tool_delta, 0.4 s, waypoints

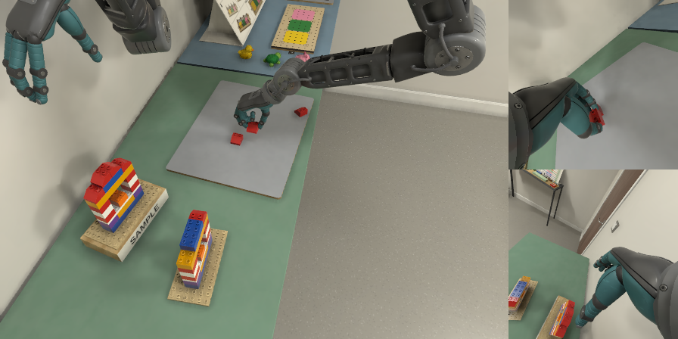R -289 325 467, 0 100 0, -47 0 -88, 96, tips 15 -12 123, 21 106 124, 4 106 125, -13 107 122. L -7 717 781, 0 100 -1, 95 0 -30, 25, tips 15 -26 124, 23 -66 126, 5 -66 125, -10 -40 59. Base. Camera 800, 0 77 64, 100 0 0

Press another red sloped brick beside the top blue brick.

R500500500 L401499467500500497485t505460483i498523492m500519491r500499498 B500500500
